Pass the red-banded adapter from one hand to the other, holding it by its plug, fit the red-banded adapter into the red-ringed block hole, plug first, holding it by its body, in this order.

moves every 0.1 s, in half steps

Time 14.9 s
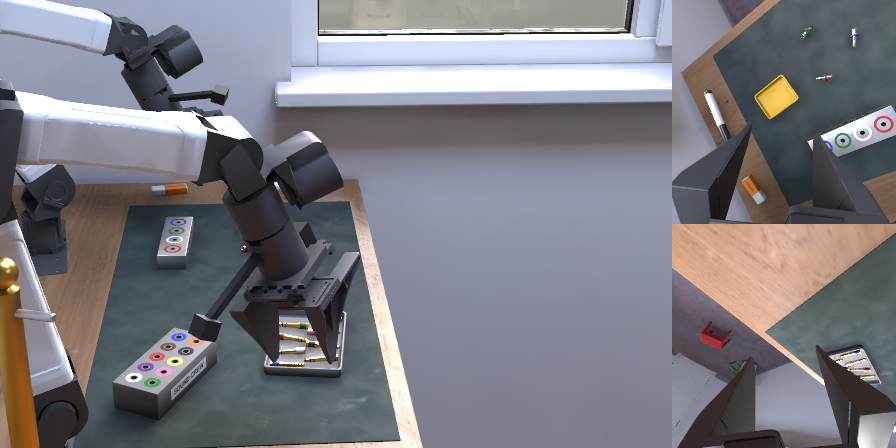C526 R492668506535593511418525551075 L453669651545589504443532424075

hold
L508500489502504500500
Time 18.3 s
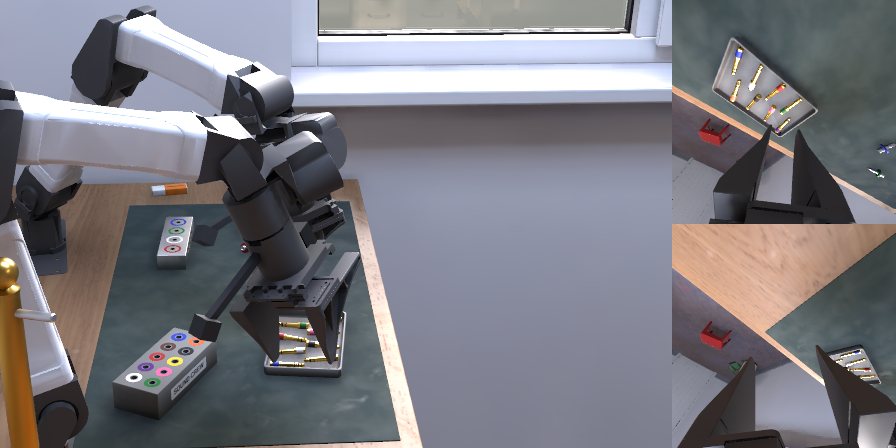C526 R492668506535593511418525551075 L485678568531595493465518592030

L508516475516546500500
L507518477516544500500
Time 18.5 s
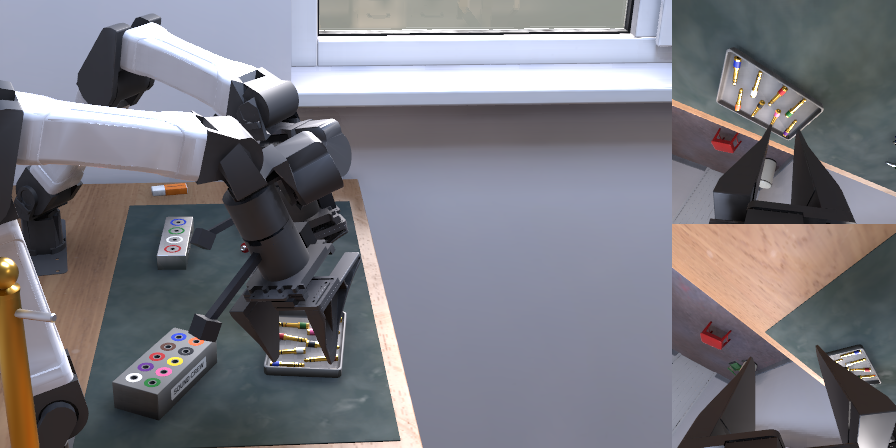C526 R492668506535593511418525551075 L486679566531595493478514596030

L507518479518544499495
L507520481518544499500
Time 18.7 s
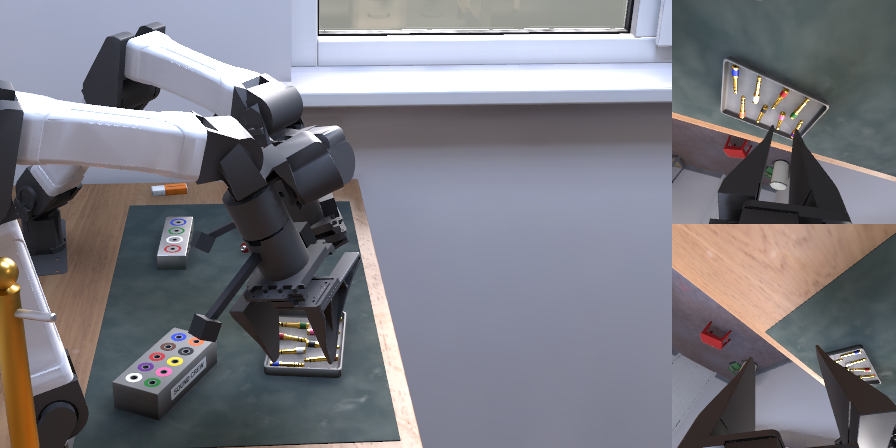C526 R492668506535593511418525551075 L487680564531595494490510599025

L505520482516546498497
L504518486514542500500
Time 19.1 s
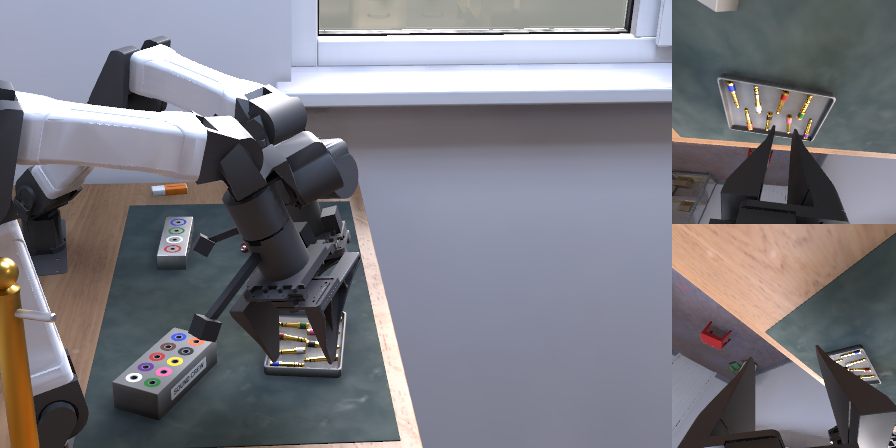C526 R492668506535593511418525551075 L488682562530595493513503599022

L507516491508524497500
L507512491505516497500
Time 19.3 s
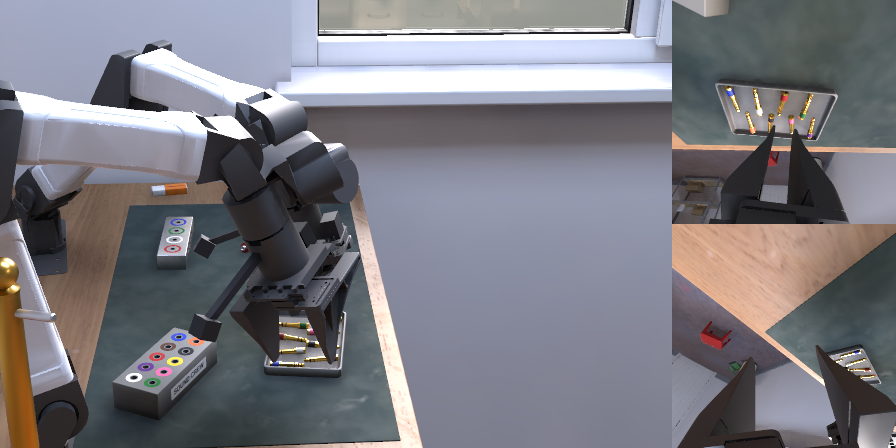C526 R492668506535593511418525551075 L488683562531595493518501598022

L505508495503510496500
L505508495
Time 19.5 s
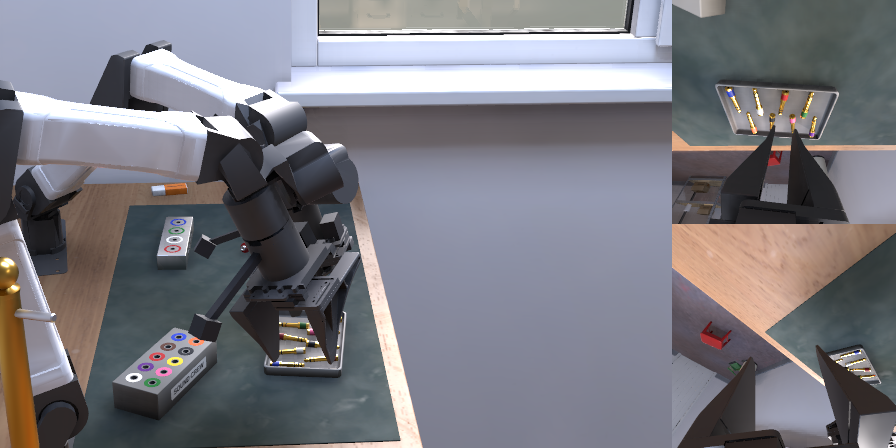C526 R492668506535593511418525551075 L489682561532595493522500598022

hold
hold
L497514493501502504500
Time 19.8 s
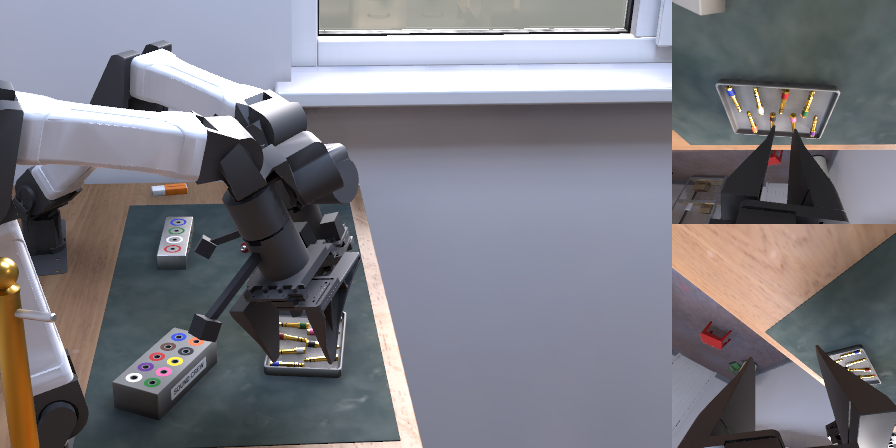C526 R492668506535593511418525551075 L489683561532595493522500598022

L494524489501500510500
L494534489502498514500
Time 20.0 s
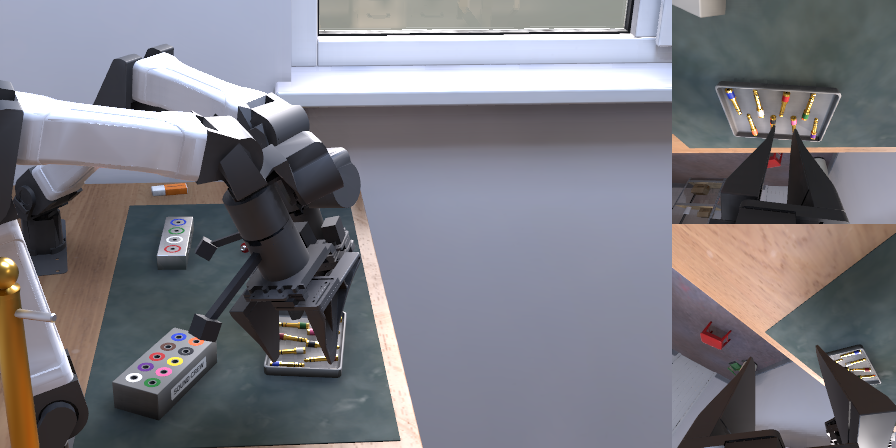C526 R492668506535593511418525551075 L488684561530595493522501598022

L499540496502496516500
L502534498
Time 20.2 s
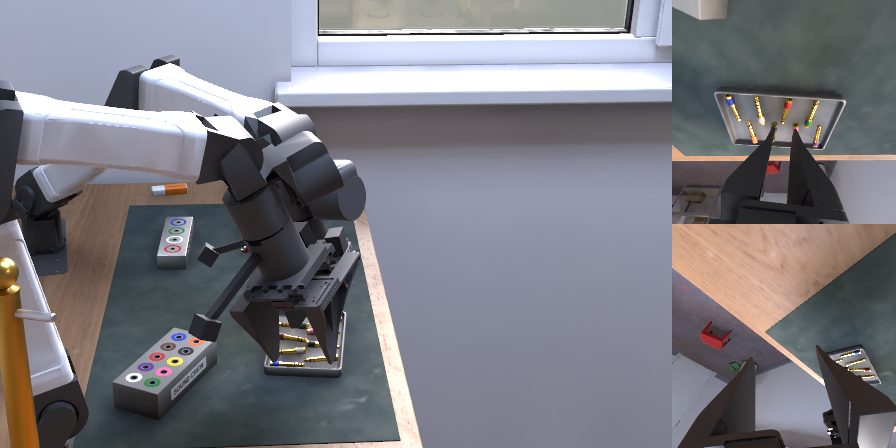C526 R492668506535593511418525551075 L488687560525597494521501598022

L503520496497500504500
L504508499
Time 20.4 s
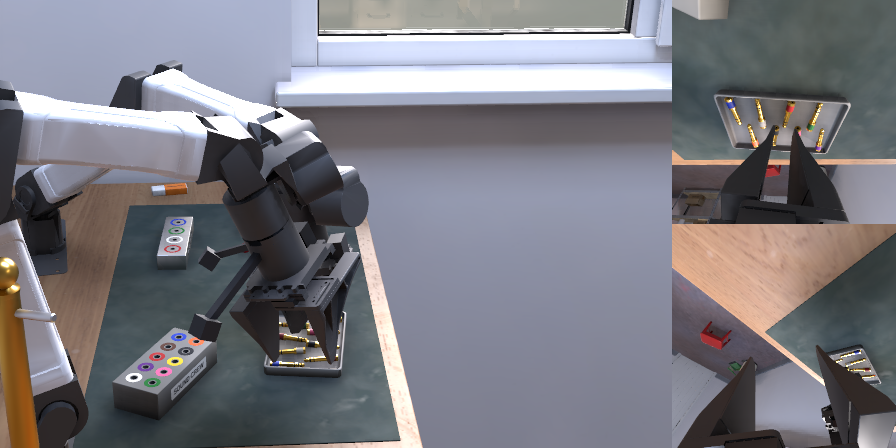C526 R492668506535593511418525551075 L489688560525597493521502598022

hold
hold
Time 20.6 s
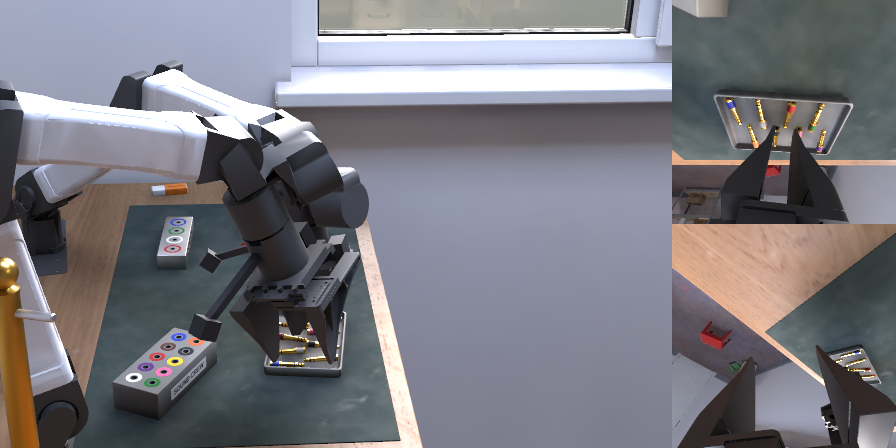C526 R492668506535593511418525551075 L489688560525597493521502598022

L503506507500500500500
L506510511504502499500
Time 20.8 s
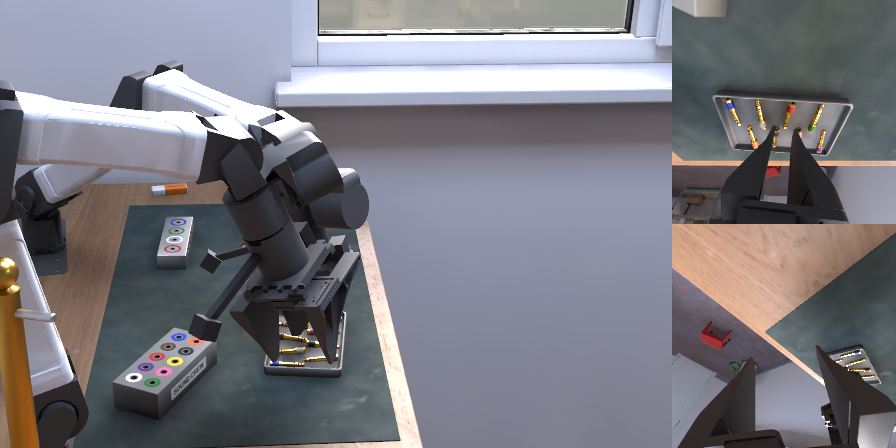C526 R492668506535593511418525551075 L489689560525597493521502598022

L506510511
hold
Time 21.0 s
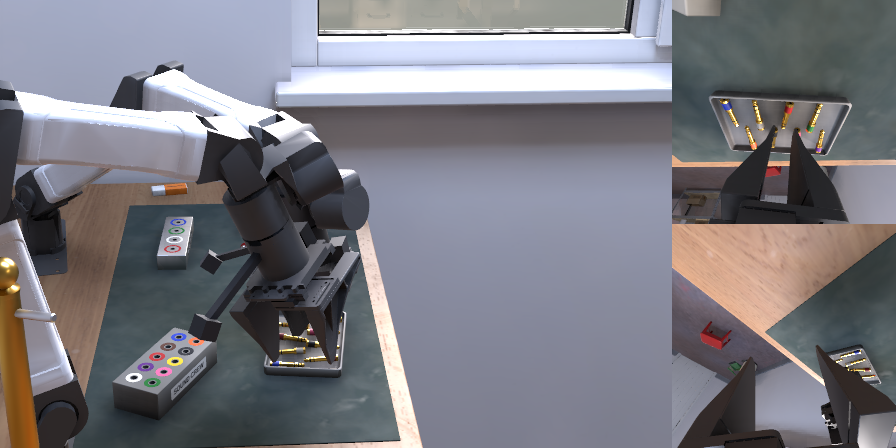C526 R492668506535593511418525551075 L489689561525597494522500598022

hold
L503506507
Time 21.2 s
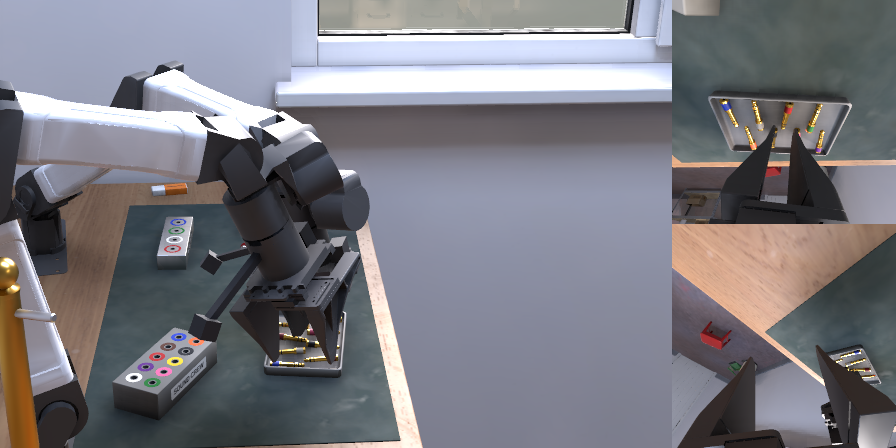C526 R492668506535593511418525551075 L489689561525597494522500598022

hold
hold
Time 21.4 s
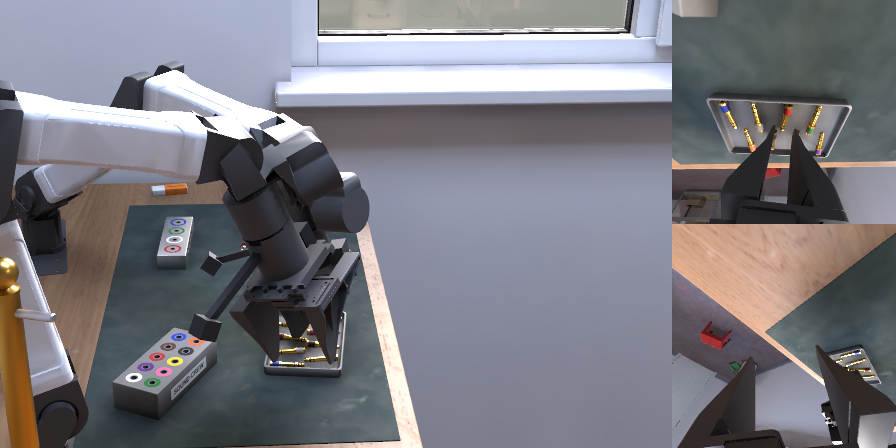C526 R492668506535593511418525551075 L489690561525597494522500598022

L504504503498498500500
L502506500496498499497
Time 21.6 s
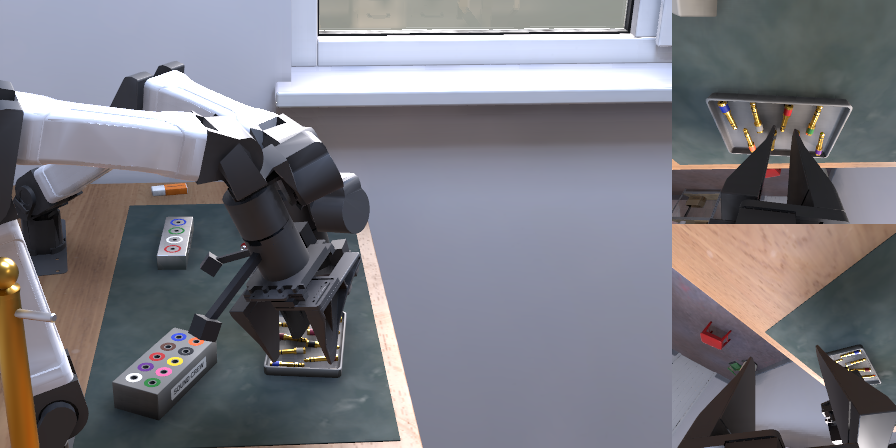C526 R492668506535593511418525551075 L489690561525597494522501598022

L500510500
L502510500496498499500
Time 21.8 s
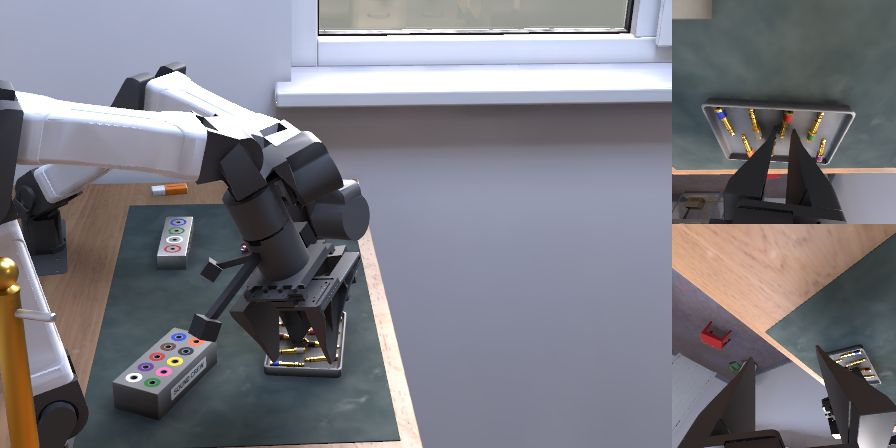C526 R492668506535593511418525551075 L489692560524597494522501598019

L504504501496498497496
L504502499496498497481
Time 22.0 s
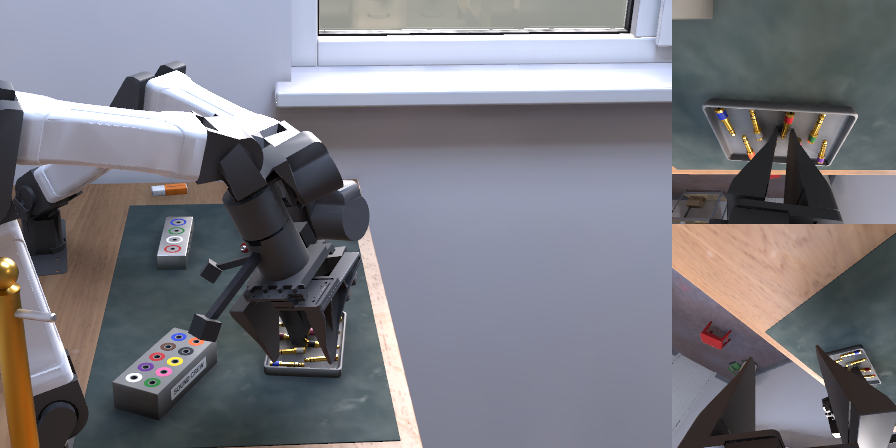C526 R492668506535593511418525551075 L489693560525597493522502598005

hold
hold
hold
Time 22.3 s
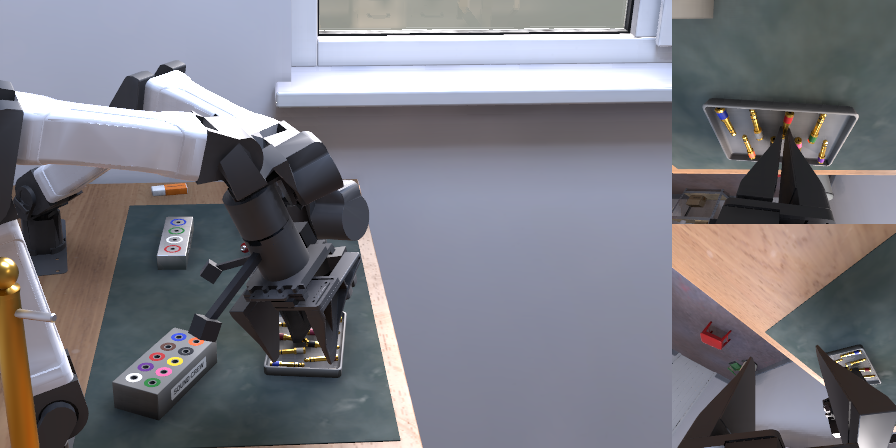C526 R492668506535593511418525551075 L489693560525597493522502598005

R498500502500500500493 L502500502
R482494512498498500500 L499492504500496502500
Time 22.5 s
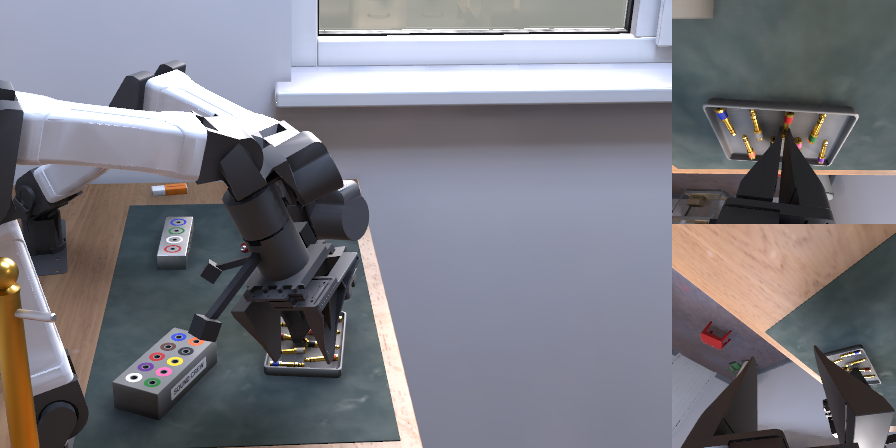C526 R492668506535593511418525551068 L489693560525597493521502598005

R462486525496496497491 L497480506499494506500
R441470546495490493500 L493464505494490513500
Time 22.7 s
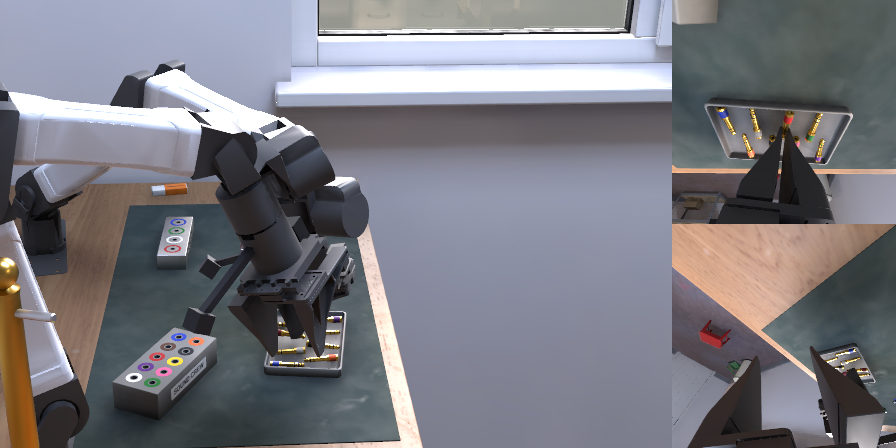C526 R489666509536593511417526550061 L488691561523597493520502598005

R427458560495488491493 L494454501485482518500
R415454569493484491500 L488458500480476525500
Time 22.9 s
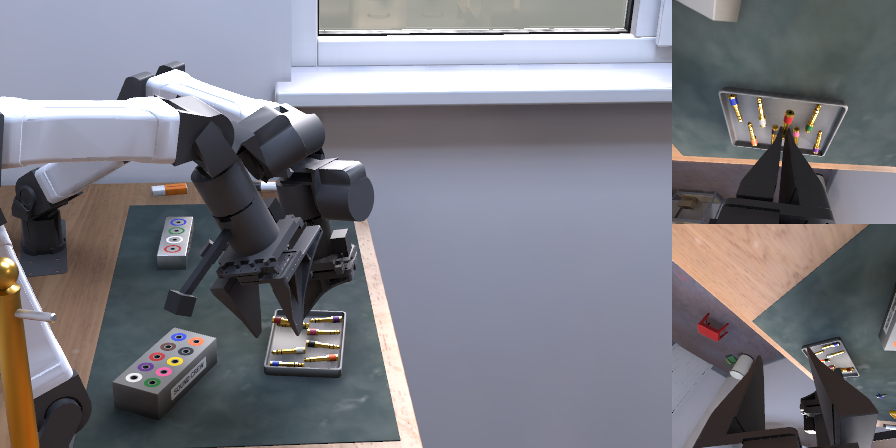C526 R483663515538592511416529546054 L488686560519598489515508599005

R409456572489482490493 L480464501478474529500
R410454578488476486500 L471466502477472531500
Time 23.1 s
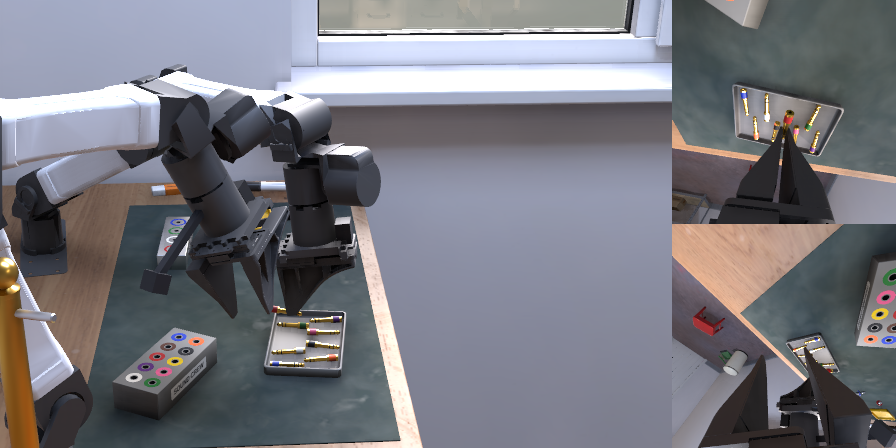C526 R475660521539592511414532539047 L486682560512598483507516598005

R416458581486474484493 L467464503477472531500
R419462581486470484500 L469468502477470531500
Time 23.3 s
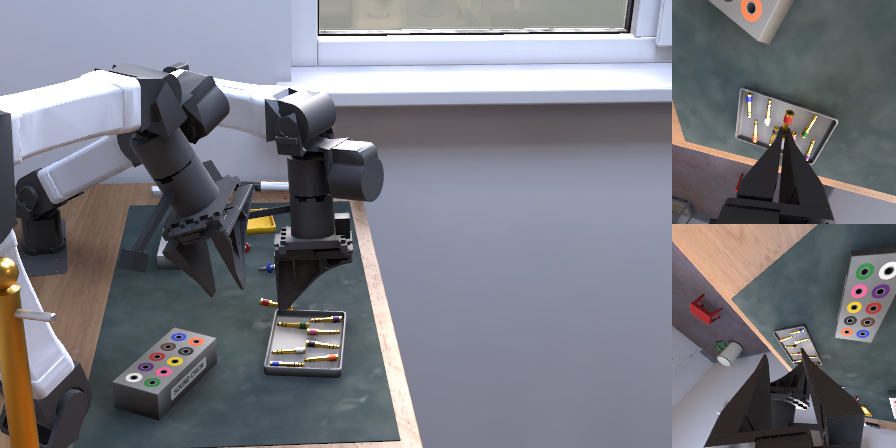C526 R468657528542590511412537531040 L483680561504598478497522598005

R424470580482468483494 L474464500476470529500
R429476574483466481500 L472460500475470531500
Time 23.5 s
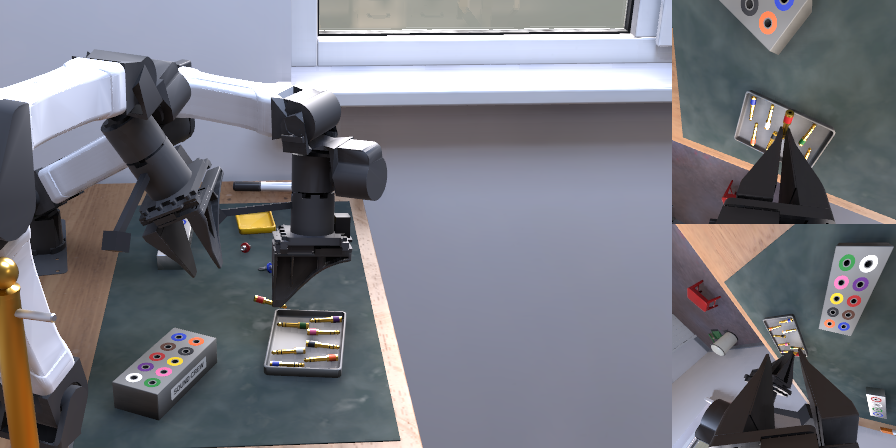C526 R462654535545588511412543520034 L481679561497596472487527595005

R438480566483464481493 L470456498477472531500
R449482561481462481500 L468458497479472531500
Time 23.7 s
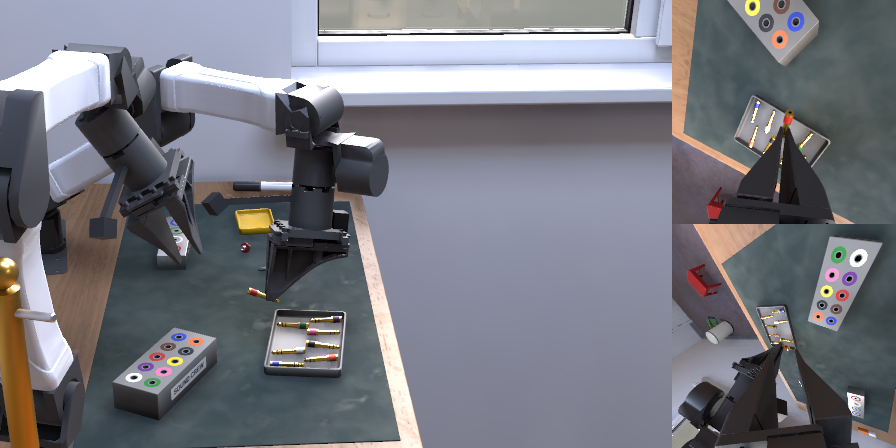C526 R456653541549586512413548508027 L479676560491594466477531592005

R459486559481462481496 L468464497479472531500
R469494558483462479500 L468468497480472529500
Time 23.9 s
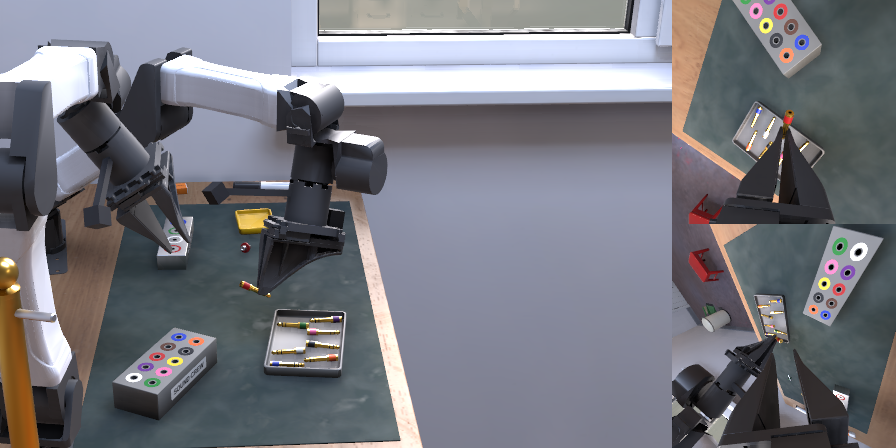C526 R453652546552584513415553496023 L476674560485591460466533588005

R478502557485462480500 L473472494476472527500
R487514551483462479500 L469474493476472527500
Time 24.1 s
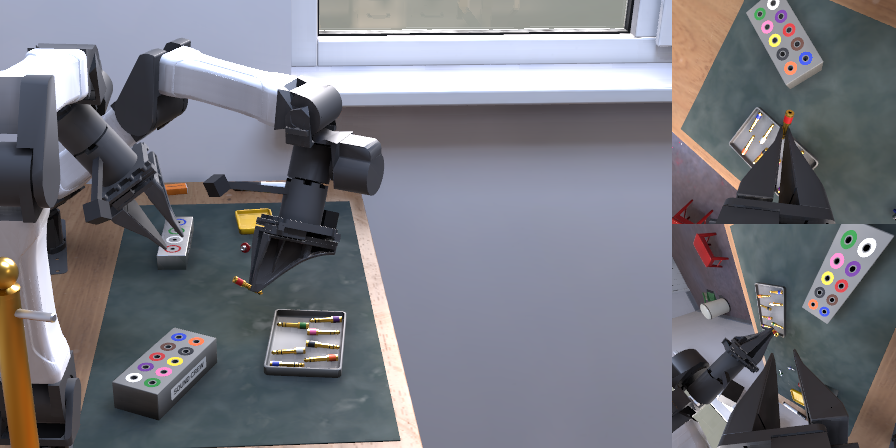C526 R451653550555582514419557484023 L473673559481587454457535583005

R493524546483462481500 L462474497478472527500
R507532535483466481500 L458478500480474527500
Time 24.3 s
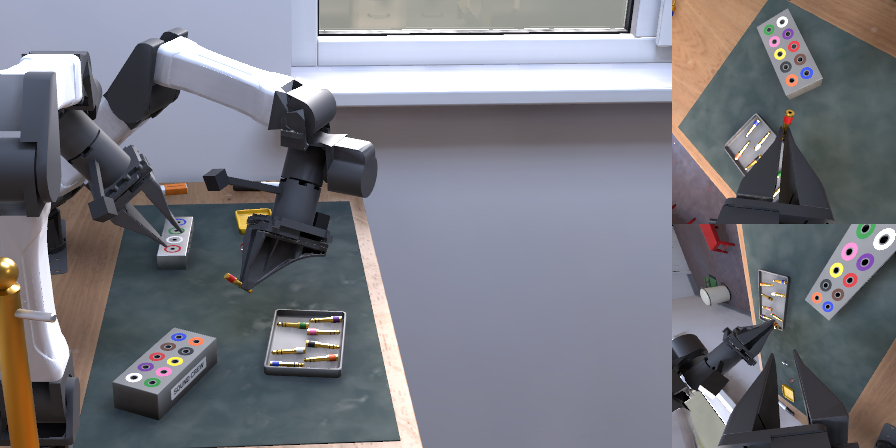C526 R451654553557580517423559475023 L471672559478583449449535579005

R517536525484472484500 L455480502482478524500
R524534518488480488500 L459484502487484518500
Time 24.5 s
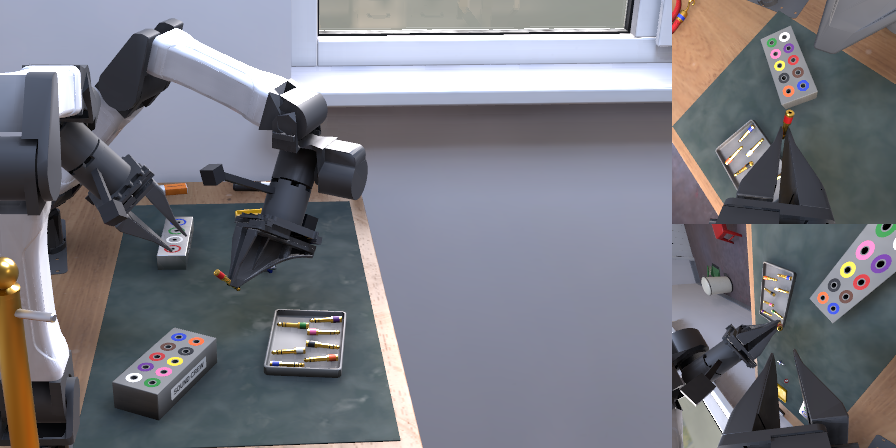C526 R453657556560578519430562465023 L466671559475578443440534573005

R522528513491484491500 L464486501490488515500
L478488501
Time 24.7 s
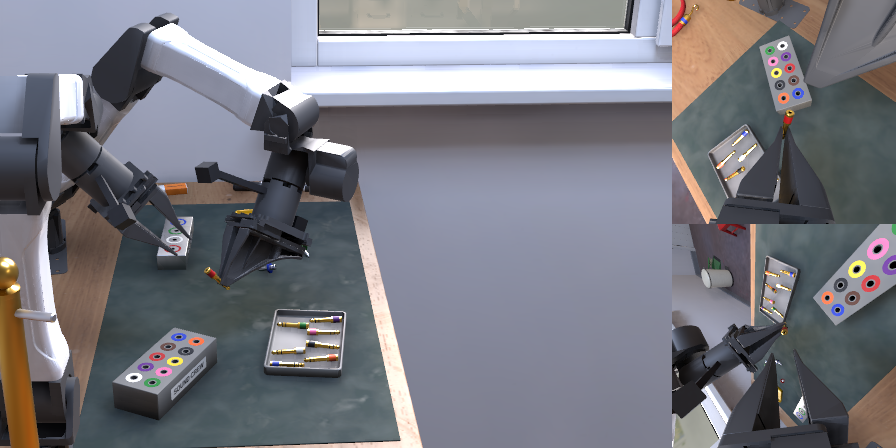C526 R454659557560577520433562461023 L463671559473576441437533570005

hold
R508506499
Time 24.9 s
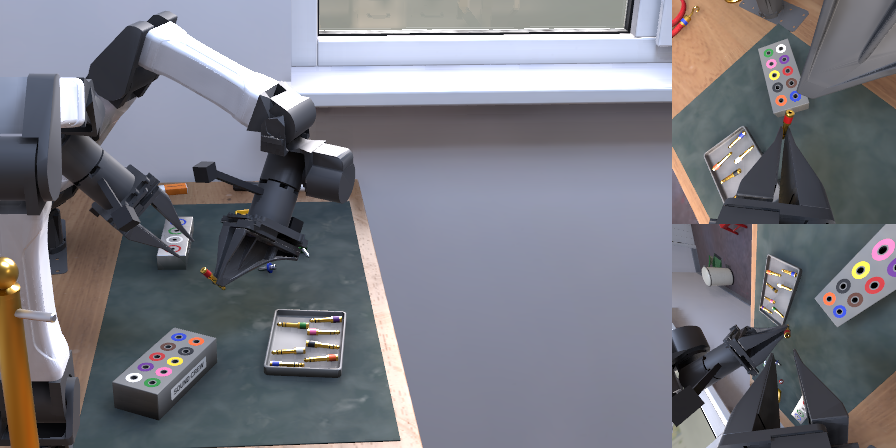C526 R454660557560577520433562460023 L462671559473575440436532570005

hold
R507504497
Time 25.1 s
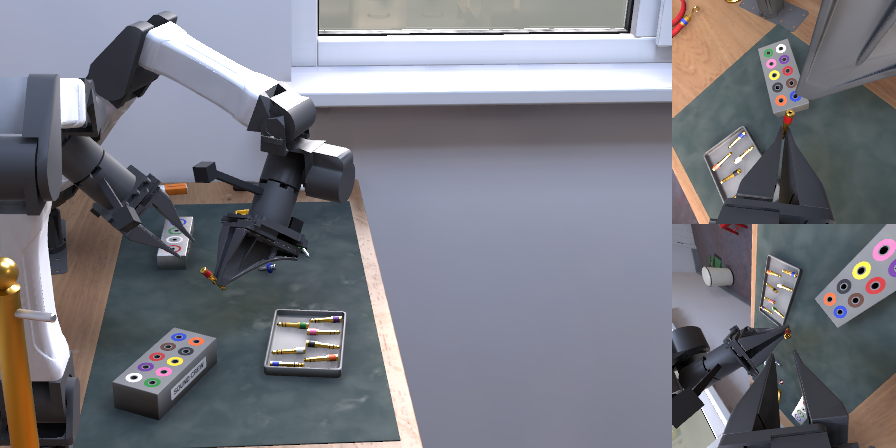C526 R454660557560577520433562460023 L462671559473575440436532570005

R507508497500498500500
R509516495501498504500
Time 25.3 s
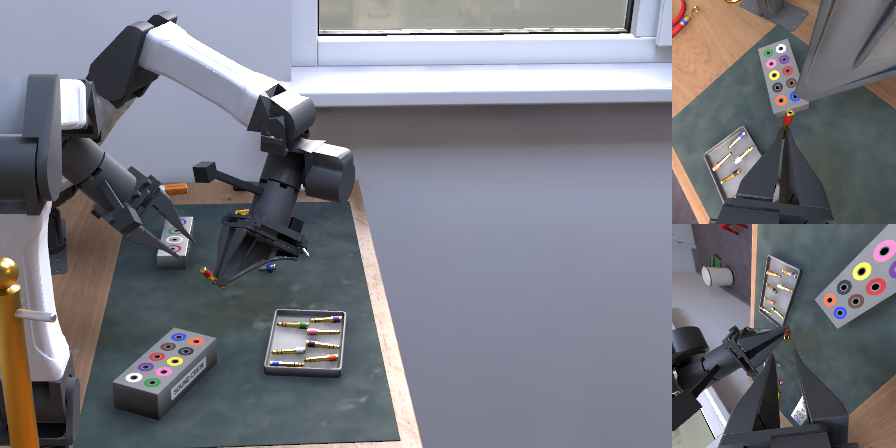C526 R455661557560577520433562459023 L462671559473575440436532570005

R515524494503496507500
R521530493505496509500
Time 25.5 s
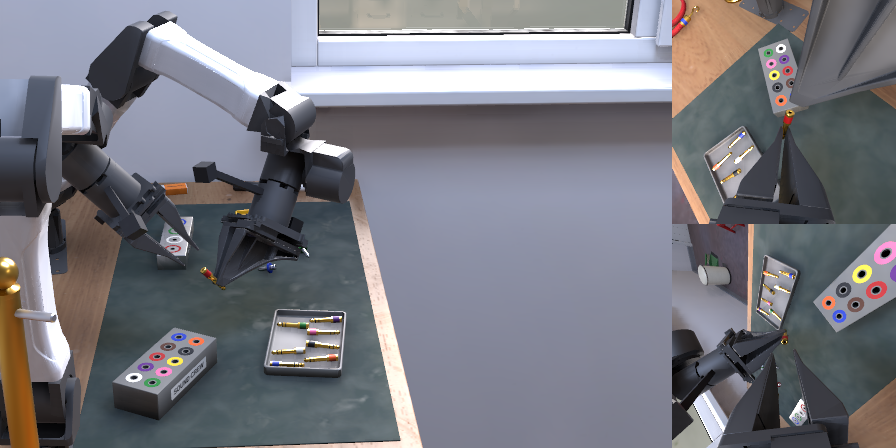C526 R456663556558579521432561459023 L462671559473575440436532570005

R525534496503496507500
R525536498499498504500
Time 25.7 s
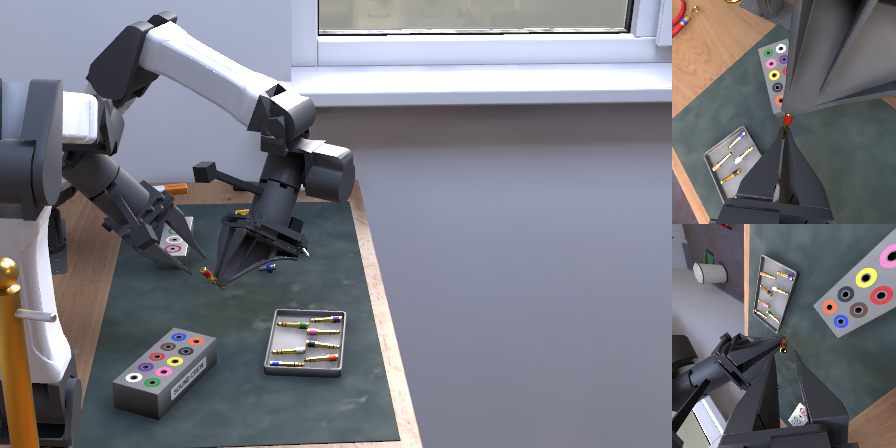C526 R458666556556580521432560458023 L462671559473575440436532570005

R518530499
R514520502
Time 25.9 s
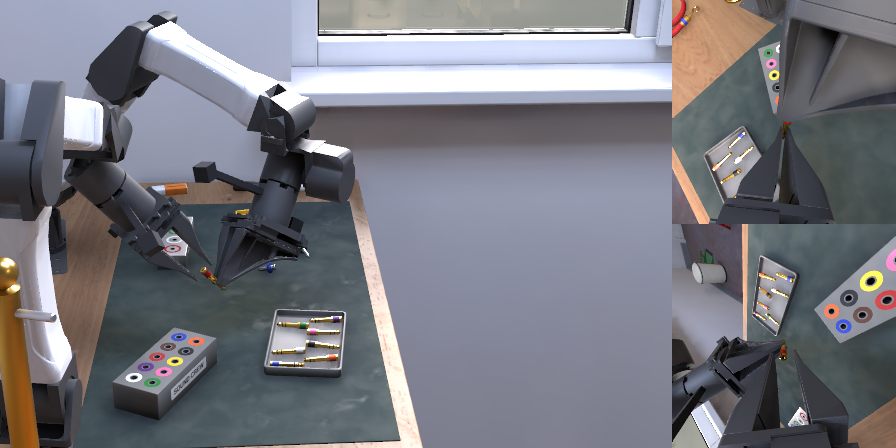C526 R460668556556580522432560458023 L462671559473575440436532570005

R508516501
hold
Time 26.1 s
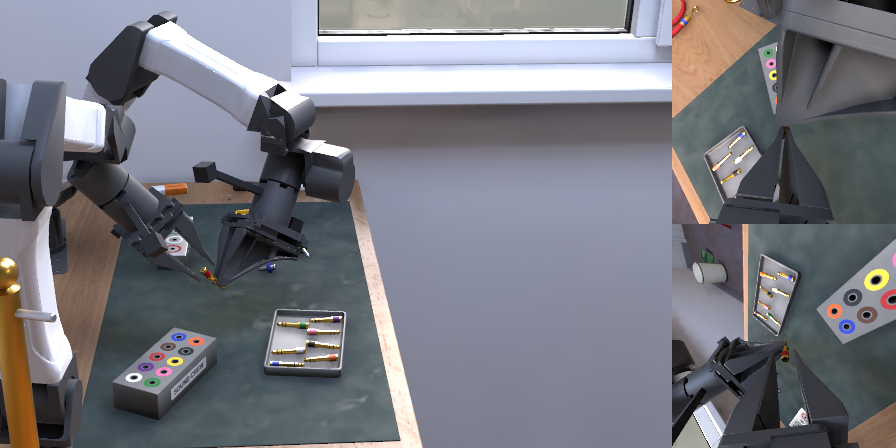C526 R460668557557579522432560459023 L462671559473575440436532570005

R500512498
hold
hold
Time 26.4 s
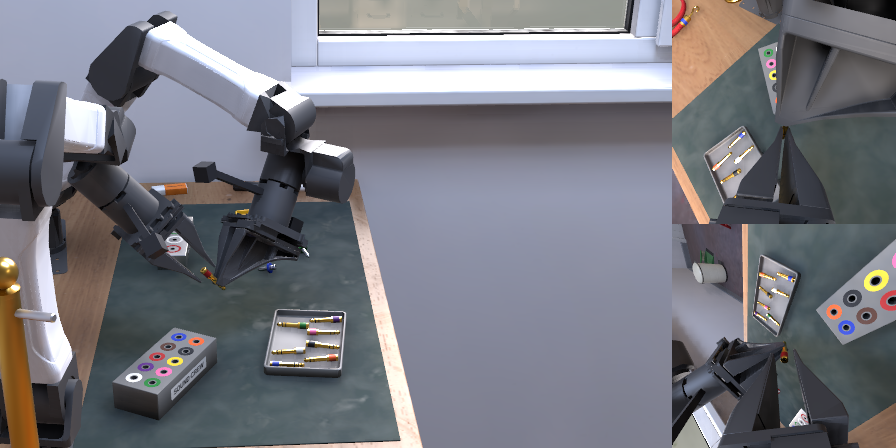C526 R460668556557579522432560459023 L462671559473575440436532570005

R502506502497502504500
R501504506
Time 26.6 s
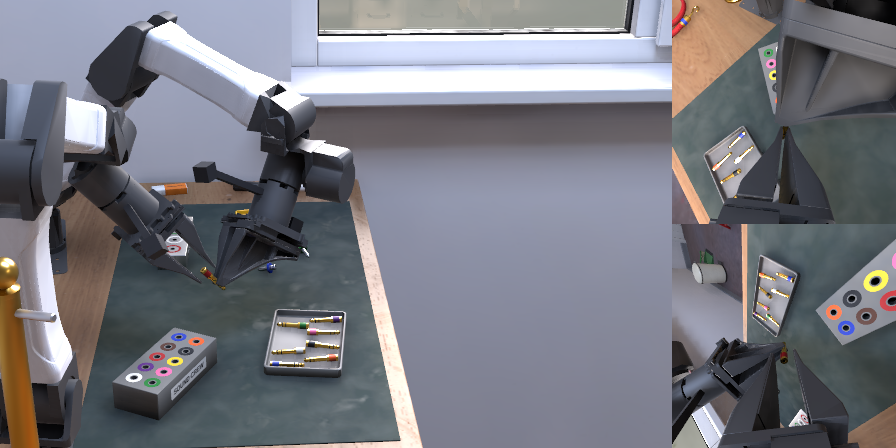C526 R461669556556580521431560458023 L462671559473575440436532570005

hold
R501498508502502502500
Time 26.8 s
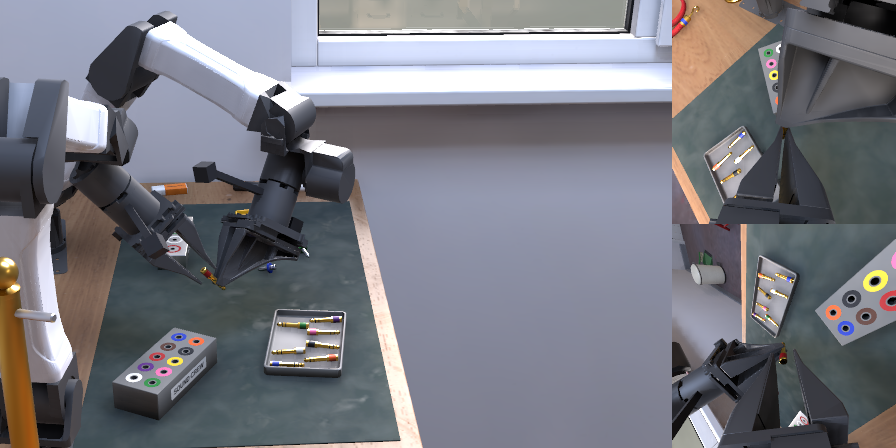C526 R461669557556580521431559458023 L462671559473575440436532570005

hold
hold
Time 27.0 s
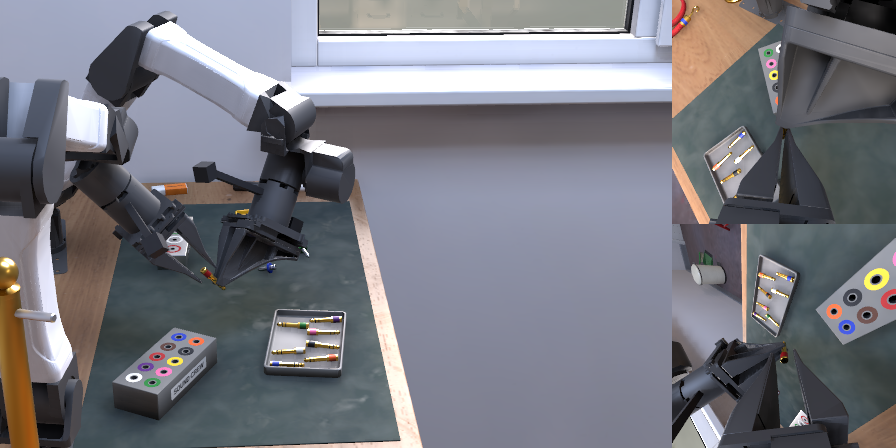C526 R461669557556580521431559459023 L462671559473575440436532570005

R499500504500502502477
hold
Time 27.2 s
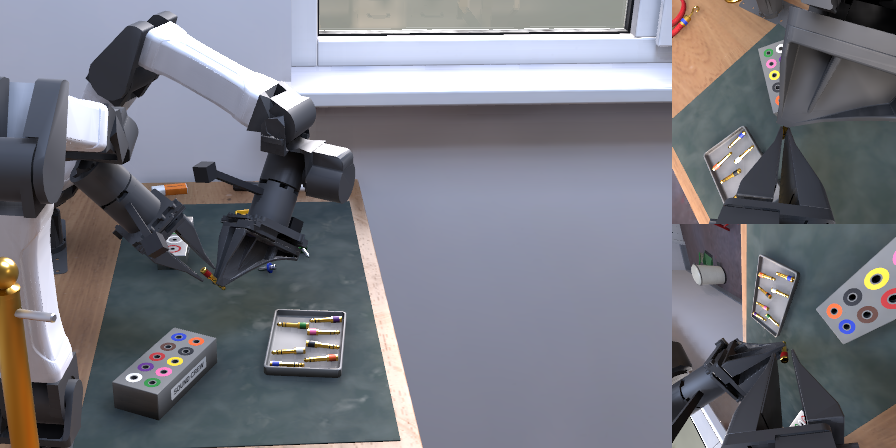C526 R461669557556580521431559459009 L462671560473575440436532570005

hold
hold
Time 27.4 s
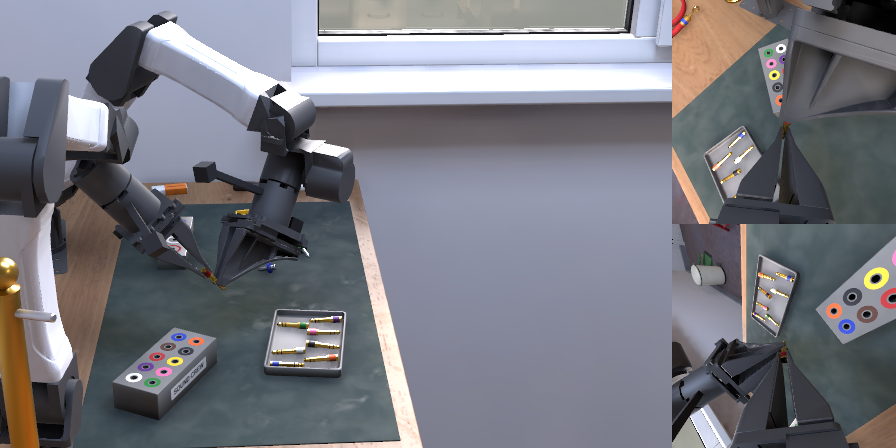C526 R461669557556580520431559459008 L462671560473575440436532570005

L500488500496496499517
hold
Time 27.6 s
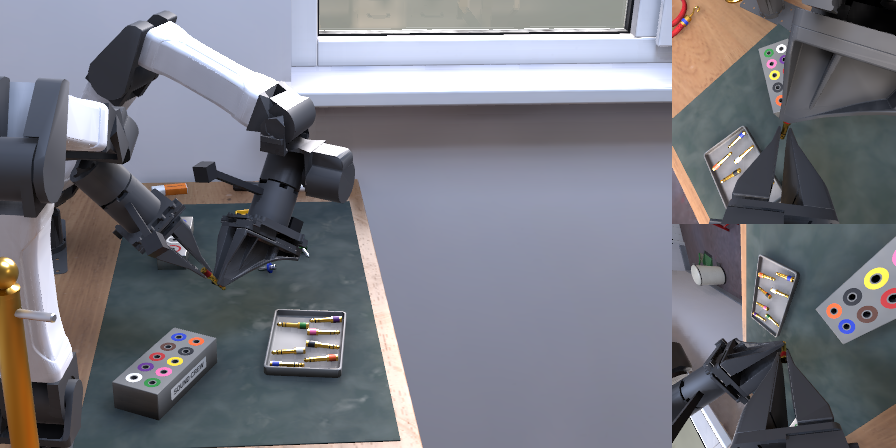C526 R461669557556580520431559459008 L462671560473575440436532569020

hold
L500488498
R500498502502500502500 L502486500496500497500
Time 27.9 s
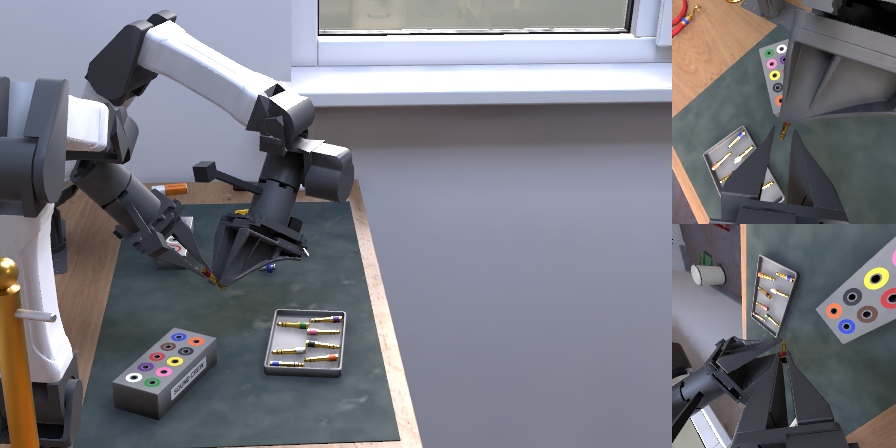C526 R461669557556580520431559459008 L462671559473575440435532569022

R492486499 L504478511499502494500
R483472493503498505500 L507470523499506490500
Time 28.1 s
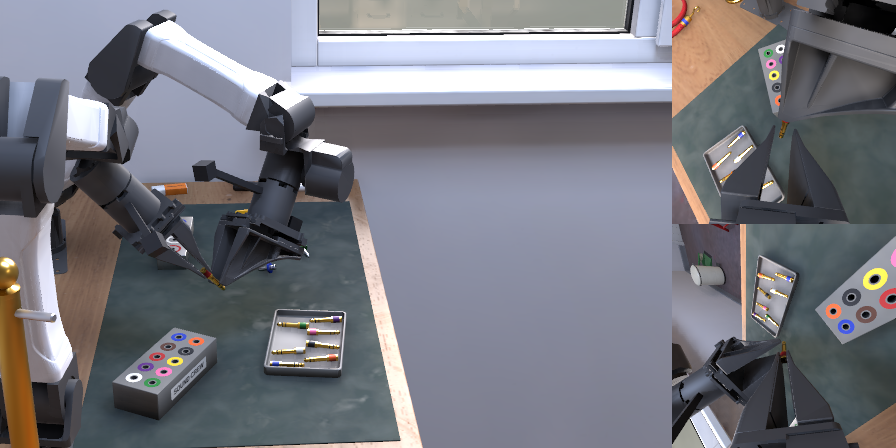C526 R460668557556581520430559458008 L462671560473575440436532570022

R480466483502504512500 L505468535500508484500
R477466474501508520500 L502474545501510480500
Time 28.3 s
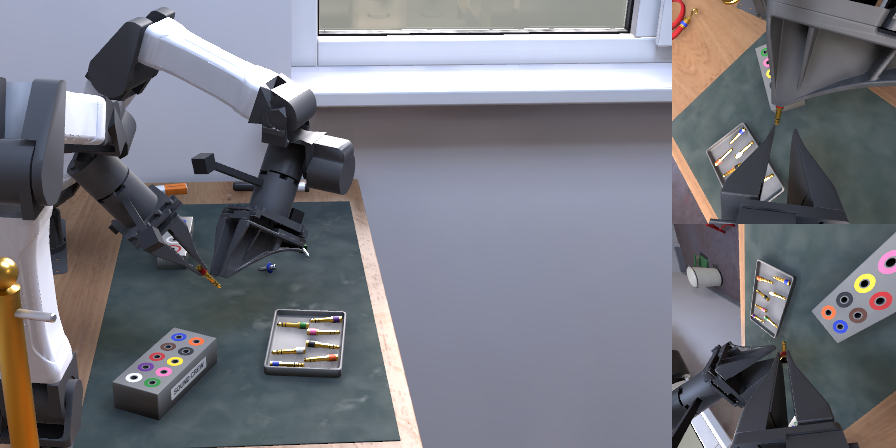C526 R459666555553583519428556459008 L462669563474577441439534572022

R475474466498510530500 L501476549502512474500
R470482459495512536500 L500478553500514470500
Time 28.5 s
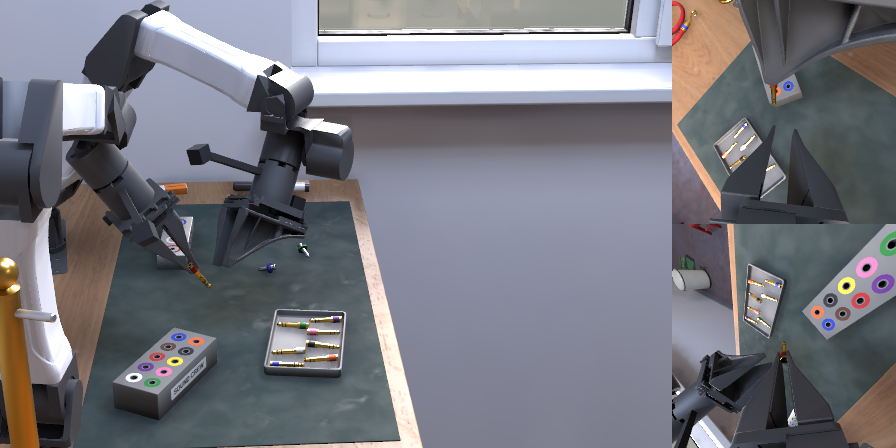C526 R457665553548586517424551460008 L463668566477578442443538573022

R470486455492514539500 L498482556500514470500
R468492457492514539500 L497484560500514470500
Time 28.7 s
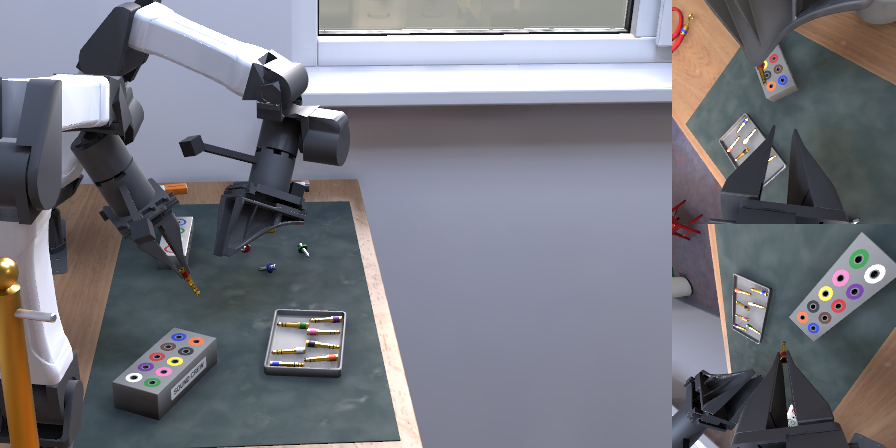C526 R454664548536592511416538462008 L463666571482580443451543576022

R468496457494514540500 L496484566502514470500
R468502457494514540500 L494482572502514470500
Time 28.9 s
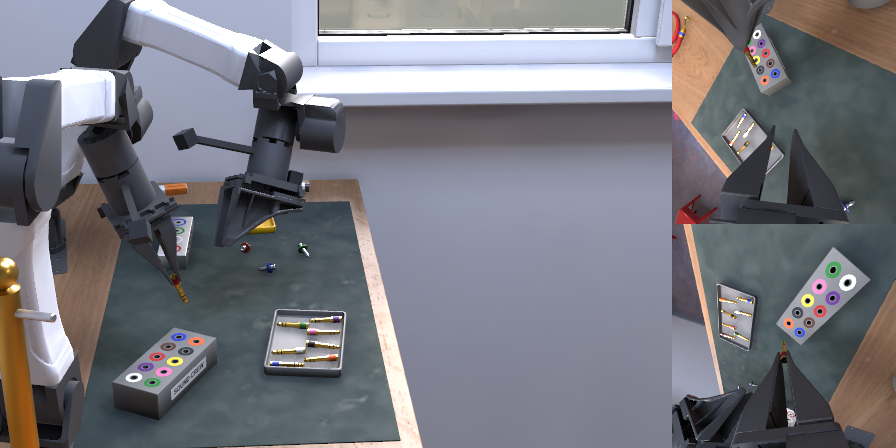C526 R451665544526596507411527464008 L462665577486581444458547578022

R468516455490512541500 L489484577502514472500
R470528457488512541500 L482486580501512478500
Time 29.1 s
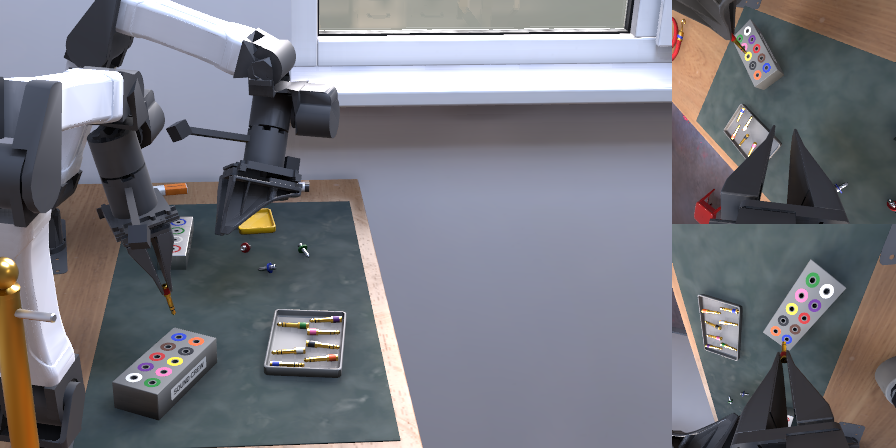C526 R448666540514599504407515466008 L461664583490582444465550579022

R473532462489510537500 L481490572503510482500
R479534465489508533500 L483490562502506486500
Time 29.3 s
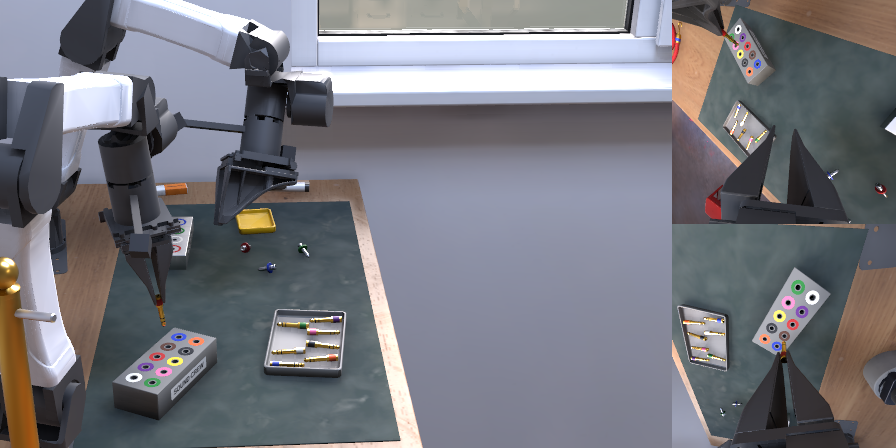C526 R446669538504600501405504469008 L460663589492583445469551580022

R485534476492506525500 L485492548501504490500
R492534487 L486492538501504492500
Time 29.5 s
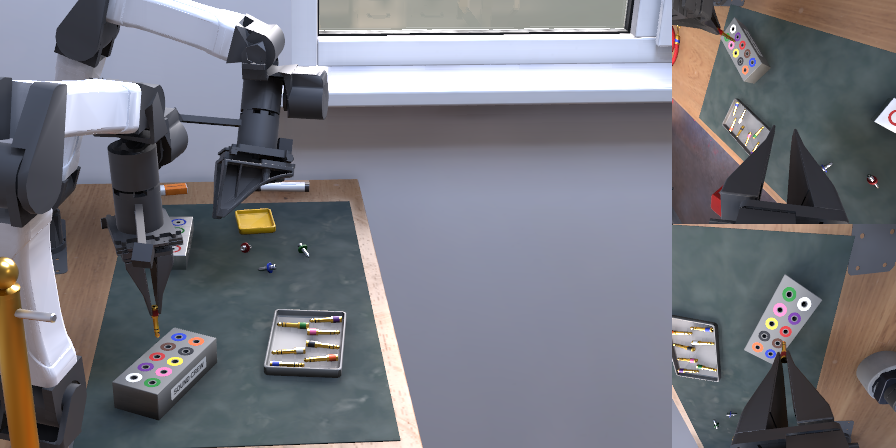C526 R445671536498600500404498471008 L459662593494583444471552581022

R497526493497502510500
L492496515
